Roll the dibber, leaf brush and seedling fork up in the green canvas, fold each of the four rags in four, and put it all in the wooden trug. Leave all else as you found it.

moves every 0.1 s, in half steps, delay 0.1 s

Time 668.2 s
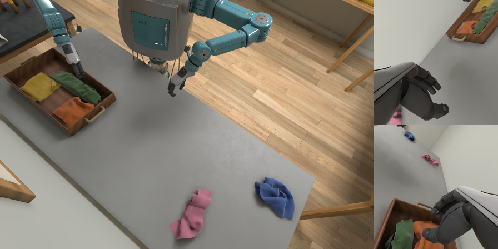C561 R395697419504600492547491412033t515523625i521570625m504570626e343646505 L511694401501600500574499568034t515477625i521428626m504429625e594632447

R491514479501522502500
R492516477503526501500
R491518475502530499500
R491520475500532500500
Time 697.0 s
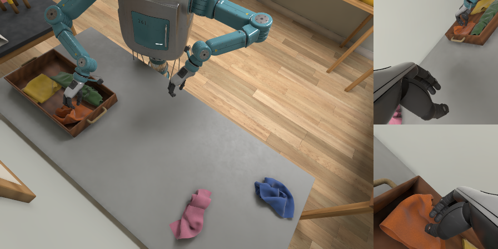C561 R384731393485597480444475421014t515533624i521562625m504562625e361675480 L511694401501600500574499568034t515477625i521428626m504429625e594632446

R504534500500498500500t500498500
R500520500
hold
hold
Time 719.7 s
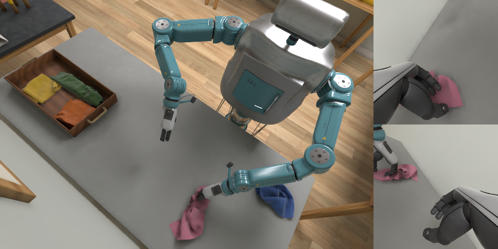C561 R503702346497599489476488404032t515523624i521571625m504571625e491650445 L554743291500600500594501534028t515475624i521432625m504432625e639659309

L501506502t501488497m500503499
Li500505499
L503506500m500502500
Lt500499500
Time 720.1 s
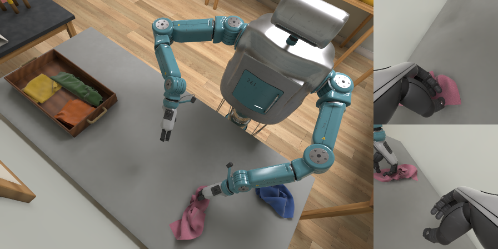C561 R503702346497599489476488404032t515523624i521571625m504571625e491651445 L554744291500600500594500534010t516462621i521439623m504435623e638660309

L502506499t499511503i500493502m500497502
L503508500t499510503i500494502m500497502
L503508500t500504502i500498501m500498502
Lt500495500i500502500m500500501
Lt501491498i500505499m500502500
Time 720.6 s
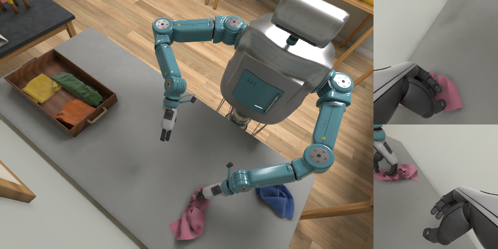C561 R503702346497599488476488404032t515523624i521571625m504571625e491650445 L554744291500600500594500534016t516467623i521438624m504435624e638660310

Lt501491498i500505499
L503508500t501493498i500505499m500502500
Lt500496499m500502500
hold
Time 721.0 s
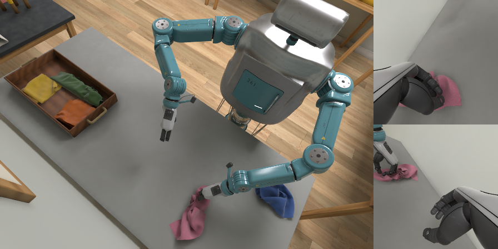C561 R503702346497599489476488404032t515523624i521571625m504571625e491651445 L553744291500600500594500533003t517459621i521443623m504438623e638660310

L503508500t500498500i500502500m500501501
Lm500501501
L500500500500500500500t499505503i500498502m500500502
Lt499504503i500499502m500501502
Li500500502m500502502
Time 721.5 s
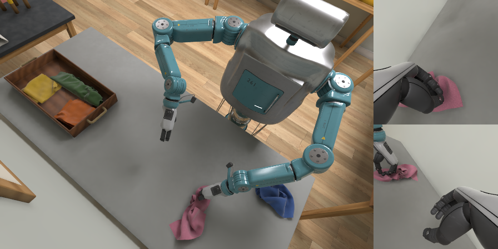C561 R503702346497599489476488404032t515523624i521571625m504571625e491651445 L553744291499600500594501533000t516458622i521445624m504440624e638660310

Lt499499501i500502501m500503501
Lt500497501i500504501m500504501
Lt500496500i500505500m500505500
Lt500495500i500506499m500505500
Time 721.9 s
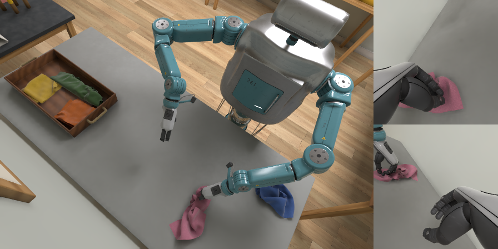C561 R503702346497599489476488404032t515523624i521571625m504571625e491650445 L553743291499600500594501533000t515460624i521446626m504443625e638660310

L503502500t500494500i500506498m500505500
L506498501m500505500
L506492501m500505500
L506484501t500494499i500504499m500503500
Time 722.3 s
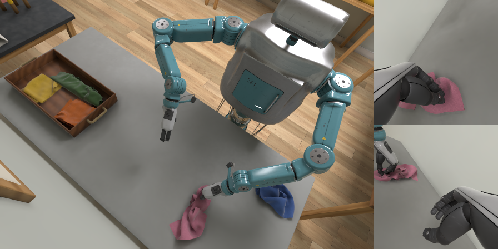C561 R503702346497599489476488404032t515523624i521571625m504571625e491651445 L554743291500600500594500533000t515458626i521448626m504448626e639659309

L506476501500500497500t501489497i499506498m500501499
L507472503t501484495i499510497m500503498
L507466503t502481493i498512495m500504497
L507462503
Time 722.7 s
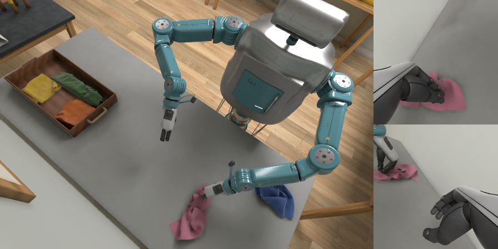C561 R503702346497599489476488404032t515523624i521571625m504571625e491650445 L555739291501600500594499534000t515456625i522448626m504450626e641656308

L508456504t501499500i500501500m500500499
L507452503t502501499m500499500
L507452503e516466491
L507452503e514466492
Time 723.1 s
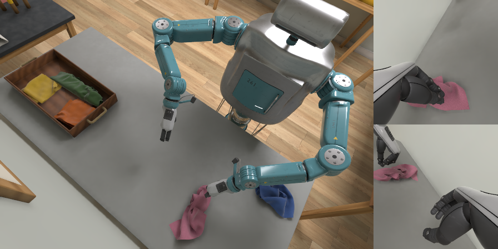C561 R503702346497599489476488404032t515523624i521571625m504571625e491650445 L556730292501600500594499534000t514458626i522449626m504449625e645651306

L505456504t501496499i499503499m500501500e511470495
L505464504t501495499
L504480502t501496499
Lt501497499i500502499
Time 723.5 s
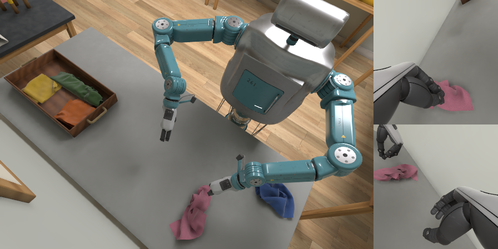C561 R503702346497599488476488404032t515523624i521571625m504571625e491650445 L558721292501600500594499534000t514458625i521449626m504450625e647645304

hold
hold
Lt501497499
hold
hold
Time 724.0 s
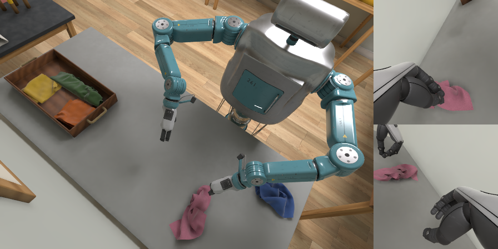C561 R503702346497599489476488404032t515523624i521571625m504571625e491650445 L558720292501600500594499534000t514458625i522449626m504450625e648644304

hold
B500503500
B501514500
B501529500
B501542499
L505500496 B502547499
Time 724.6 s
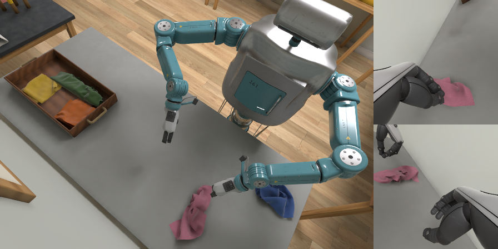C561 R507702343497599488476488404032t515523624i521571625m504571625e496650442 L562720289501600500594499533000t514458625i522449626m504450625e652644301

B502543500
B501530500
B500513500
hold
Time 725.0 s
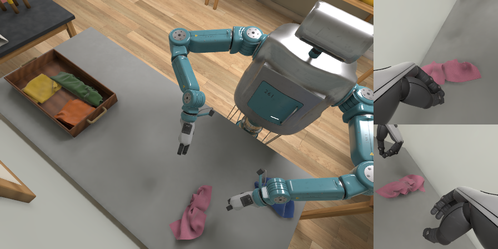C561 R523702331497599489476488404032t515523624i521571625m504571625e510650431 L577720277501600501594499533000t514458625i522449626m504450625e666644290

hold
hold
hold
hold
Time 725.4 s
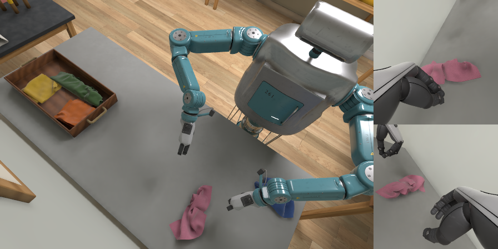C561 R522702332497599489476488404032t515523624i521571625m504571625e511650431 L577720278501600500594499533000t514458625i522449626m504450625e666644290

hold
hold
R521504485502506499500t500501500i500499500m500499500 L505498496500502500500
R541508468502512499500t500504500 L510496493500504503500t501501499i500498500m500497500
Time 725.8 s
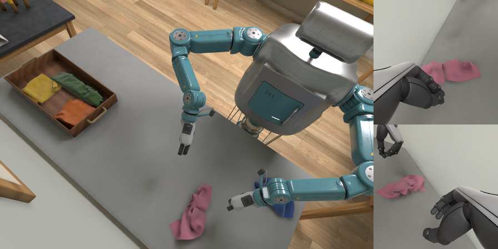C561 R522702331497599489476488404032t515523624i521571625m504571625e511650431 L577720278501600500594499533000t514458625i522449626m504450625e667644290

R556514455504518499500t500501500 L513494488500506503500t501510500i501489501m500489501
R560518449504520499500 L515494487500506503500t501517500i501483500m499480502
R563526444504522499500 L515492487498508504500t500516500i499484500m500485500
R565534443504524499500i500501500e534524404 L517490485499508506500i499491499m501491499
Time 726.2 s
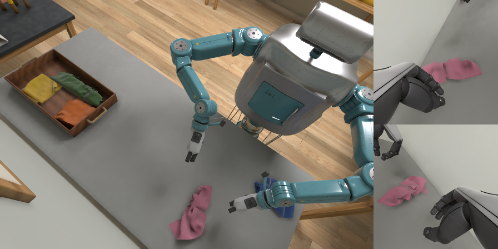C561 R533704323497600492465491407030t515525624i521570625m504570625e513654418 L579719276499600500595501530010t515465625i522440626m504440626e670644289

R564540441504526499500i500499500m500499500 L520490483499508506500
R559542442503526498500 L520490483499508506500
R553552444503524498500 L518492484500508503500m500499500
R546558444502524499500 L518492484500508503500
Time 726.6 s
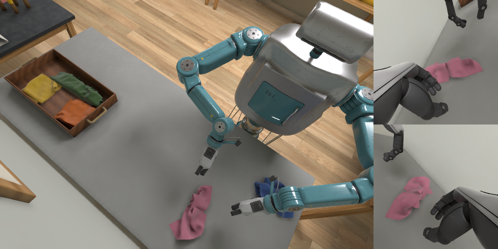C561 R546712311497600495449495414030t515525624i521569625m504569625e522660398 L583717272495600499597505524029t515475624i521431625m504431625e675644288

R537562449500522500500 L517492483498508504500
R530562453498520501500e561530444 L517492485499508506500
R522560459498518501500 L513494488
R517550465500516500500 L511496492500504503500
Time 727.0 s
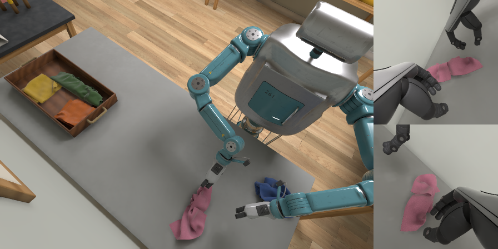C561 R554725301497600497435496424029t515525624i521569625m504569625e534668385 L586715269492600498598508518029t515475624i521431625m504431625e680644288

R509532481 L506496495
R503510493 L502498499500502500500
R500502500498500501500
R500500500
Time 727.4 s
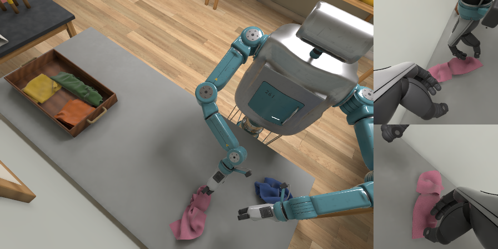C561 R556732296497600497430496429029t515525624i521569625m504569625e542671380 L588714268491600498598509516029t515475624i521431625m504431625e682645288

R500500500
R500506497500498500500
R502518496500494500500
R504530495500490500500
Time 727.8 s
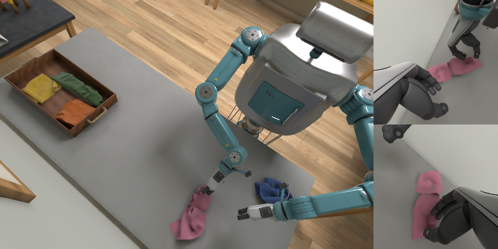C561 R556732296497600497430496429029t515525624i521569625m504569625e542671380 L588714268491600498598509516029t515475624i521431625m504431625e682645288

R504534495500488500500
R503532498502490499500
R502528499
R500522500499498498500
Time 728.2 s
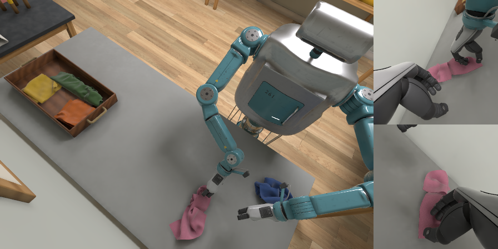C561 R557739295497600497436496424029t515525624i521569625m504569625e543674380 L588714268491600498598509516029t515475624i521431625m504431625e682645288

R500516500
R500510500
hold
hold
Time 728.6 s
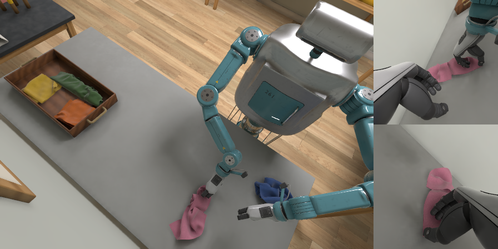C561 R557742295498600497436496423029t515525624i521569625m504569625e544676380 L588714268491600498598509516029t515475624i521431625m504431625e682645288

hold
R498502501
R498506501
R499508498
R500510500
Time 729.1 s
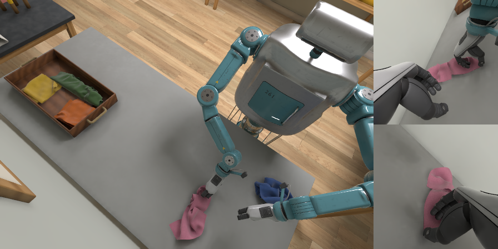C561 R557743295498600497436496423029t515524624i521569625m504569625e544676381 L588714268491600498598509516029t515475624i521431625m504431625e682645288

hold
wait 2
R498508501t501504500i500498500m500498500
Rt502509498i500494499m500497499
Rt502513497i500492498m500495498
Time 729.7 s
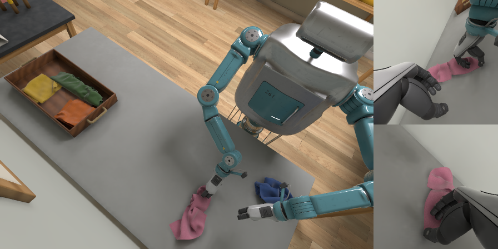C561 R557743295498600497436497423028t514525624i521568625m504568625e545676380 L588714268491600498598509516029t515475624i521431625m504431625e682645288

Rt502512497i500493498
Rm500497500
R500504500i500498500m500498500
R500506500t500502500i500498500m500498500
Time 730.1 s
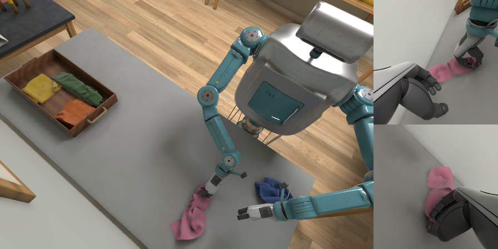C561 R557744295498600497436496423009t517538621i521560623m504563624e545676380 L588714268491600498598509516029t515475624i521431625m504431625e682645288

Rt500502500i500498500m500498500
Rt500502500i500498500m500498500
R501508502t500503500i500497500m500498500
Rm500498500
Ri500497500m500498500
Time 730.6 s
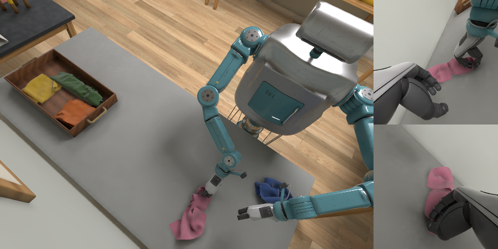C561 R557744295498600496436496423004t517540621i521558623m504561624e545676380 L588714268491600498598509516029t515475624i521431625m504431625e682645288

Rt500502500m500497500
Rt500503499i500497499
Rm500498500
Rt500503499i499497499m500498500
R501508502
hold
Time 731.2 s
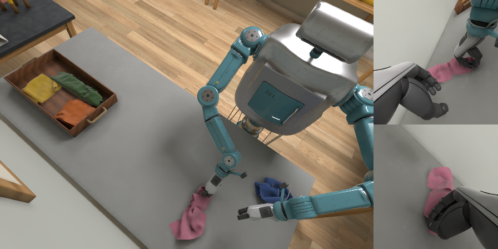C561 R557744295498600496436496423000t516541621i521556623m504557623e545676380 L588714268491600498598509516029t515475624i521431625m504431625e682645288

Rt500503499i500496499
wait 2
Rt500504499
hold
Rm500499500
R501510502
hold
R501508502
R502502503503498500500
R502494503
R502488503
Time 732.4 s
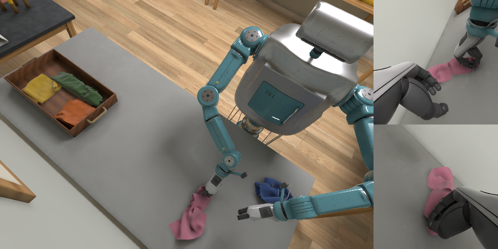C561 R557744295498600497437496423000t516542621i521556623m504556624e545676380 L588714268491600498598509516029t515475624i521431625m504431625e682645288

R502484503i500496499
R500488503
Rt501504499
Rm500499500
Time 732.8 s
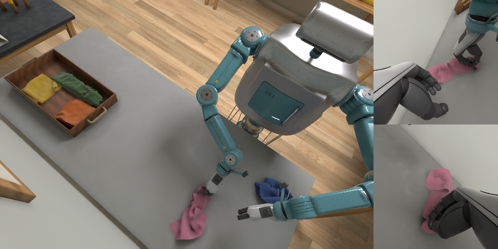C561 R557741296498600497437496423000t515542621i521555624m504555623e544675381 L588714268491600498598509516029t515475624i521431625m504431625e682645288

hold
Ri500495499
Rt501504499
R502500506500498500500
R503496515500492500500m500499500
R503494525500488500500t501505499i499495498
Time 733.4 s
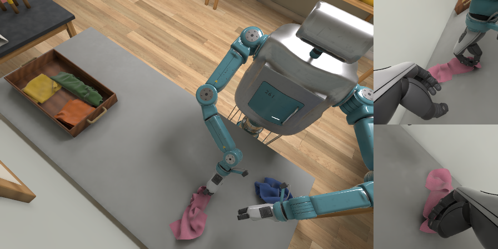C561 R557741296498600497438496422000t515543622i521555624m504554623e543675381 L588714268491600498598509516029t515475624i521431625m504431625e682645288

R503492532500484500500
R503492538502482499500i499494498m500499500
R502492540502480499500t501505498
R499492543500480500500m500498500
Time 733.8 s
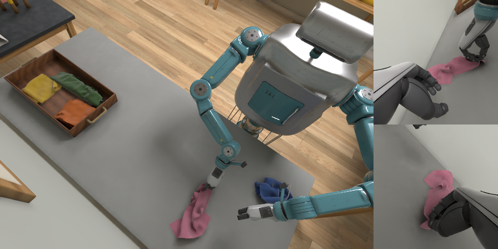C561 R558739303498600497447497415000t515544622i521555624m504553624e537675387 L588714268491600498598509516029t515475624i521431625m504431625e682645288

R497496544500478500500i500493498
R496498545502476499500e461484541
R493498545502476499500
R490498544500476500500t501506498
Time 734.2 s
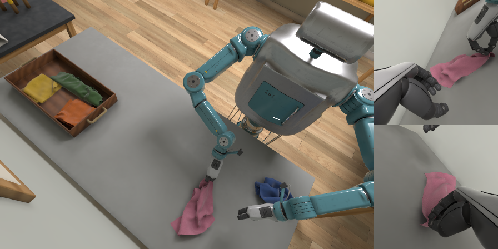C561 R557738312498600497462497408000t515544622i521554625m504552624e529673395 L588714268491600498598509516029t515475624i521431625m504431625e682645288

R490500544500476500500
R488500541502478499500
R490500530502484499500t500497503i500498501m500498501
R493500515
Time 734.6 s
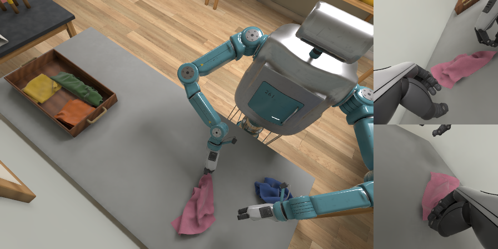C561 R555738321499600497477497403000t515544622i521553624m504552624e522670404 L588714268491600498598509516029t515475624i521431625m504431625e682645288

Rt501498502m500498501
R500500500t501501500i499497499m500499500
Rt501504499i499496499m500499500
R500498497t501501499i500499499m500501499
R501494492500498500500t501494500i500505500m500507500
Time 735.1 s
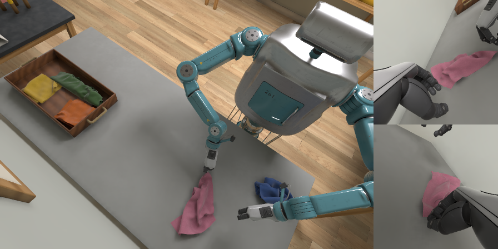C561 R555738322499600497479497402000t515542624i521552626m504551625e521670406 L588714268491600498598509516029t515475624i521431625m504431625e682645288

R502492489t500488500i500514501m500510499
R502490486500498500500t500487501i500513500m500513501
R501490484500496500500
R503492483i500503499
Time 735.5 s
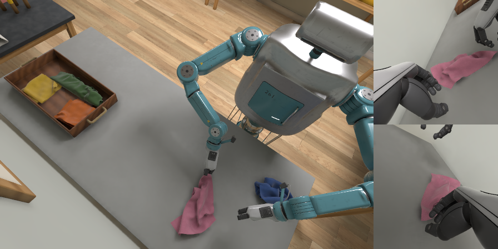C561 R555736320499600497480497402017t515531624i521564626m504562625e521669405 L588714268491600498598509516029t515475624i521431625m504431625e682645288

R503494483500496500500m500502500
R502496482t500501500i500499500m500499500
R503498480499496498500t500495500i500504500m500505500
R503500480
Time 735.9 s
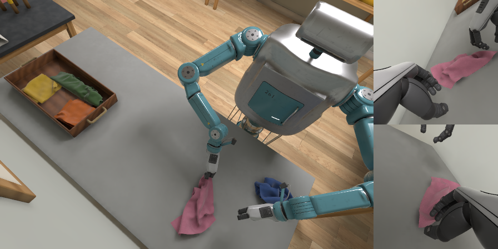C561 R555735316499600497483497402021t515529625i521565625m504565626e522668402 L588714268491600498598509516029t515475624i521431625m504431625e682645288

R503500480498496501500
R502502482i500502500
R502506482500498500500
R501508484500498500500
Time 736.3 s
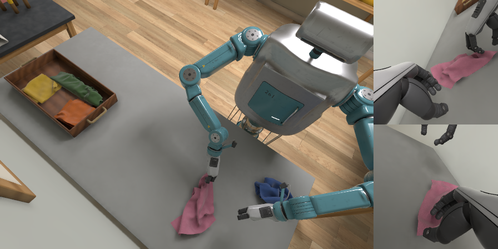C561 R556735312499600497485496401031t515524625i521569625m504570626e524668399 L588714268491600498598509516029t515475624i521431625m504431625e682645288

R502506486
R502506489500498500500
R501504492
hold
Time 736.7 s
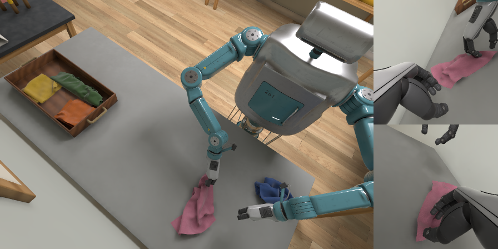C561 R556737309499600497487497401031t515524625i521570625m504570626e525669397 L588714268491600498598509516029t515475624i521431625m504431625e682645288

hold
hold
R500508500
R500514500
R499520498
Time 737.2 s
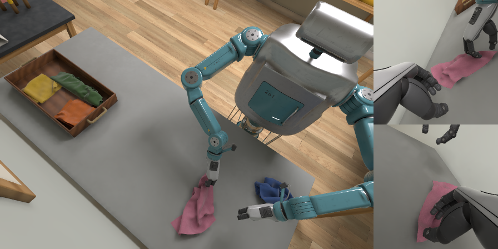C561 R557738309500600497487497401031t515524625i521570625m504570626e526669396 L588714268491600498598509516029t515475624i521431625m504431625e682645288

R499522498
R502520499502498499500
R500516500
R500510500
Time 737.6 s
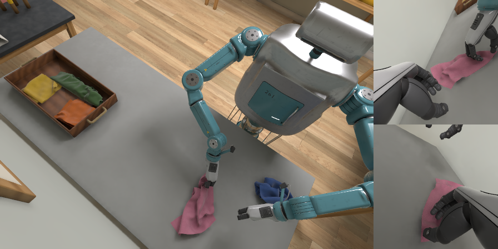C561 R557742309500600497487497401031t515524625i521570625m504570626e527671396 L588714268491600498598509516029t515475624i521431625m504431625e682645288

R500504500
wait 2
R500502500
R500504500
R500508500
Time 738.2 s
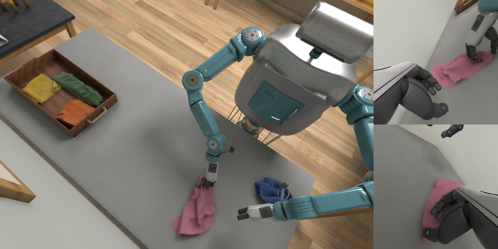C561 R556743309500600497488497401031t515524625i521570625m504570626e527672396 L588714268491600498598509516029t515475624i521431625m504431625e682645288

R500510500
hold
Rt501501499
Rt501503500m500499500
Rt501509498i500496499m500497499
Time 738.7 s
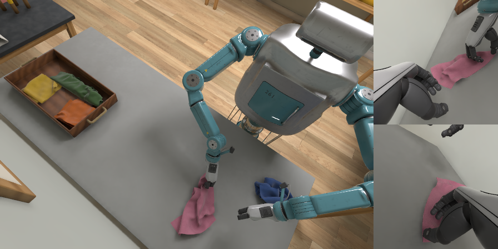C561 R557743309500600497488497401032t514523624i521570625m504570626e528672396 L588714268491600498598509516029t515475624i521431625m504431625e682645288

Rt502515497i499492498m500495498
R500510500t502517496i499490498m500495498
R500508500m500496499
Rt501507498
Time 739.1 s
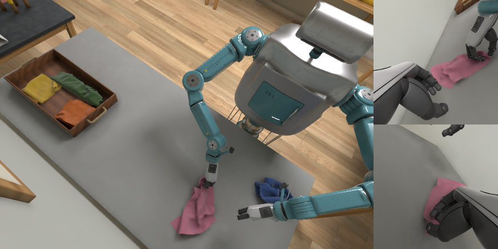C561 R556744308500600497488497401011t516537621i520562624m504565624e528672396 L588714268491600498598509516029t515475624i521431625m504431625e682645288

Rt500504499i500497499m500497500
R500508503t500503500i500497500m500497500
hold
R500508503
R500510503t499499501i500499500m500499501
Rt499497502i501501501
Rt500502500i500498500m500498500
